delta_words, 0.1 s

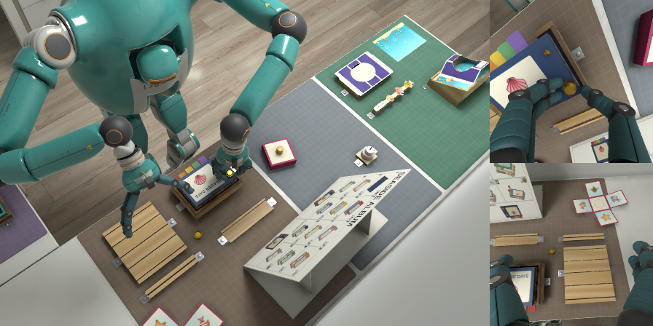R -145 1022 434, 39 77 -50, -77 -3 -64, 126, tips 0 -93 133, 12 92 135, -12 91 135. L 30 1139 617, -1 100 1, 99 0 13, 26, tips 0 22 146, 12 -21 147, -12 -21 147. Base. Camera 2016, 5 87 50, 100 -6 0

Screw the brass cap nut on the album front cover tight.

R right 0i500500500m500500500 L left 1 away 2 ccw 27 close 1t500499500i500501500m500500500 B500500500
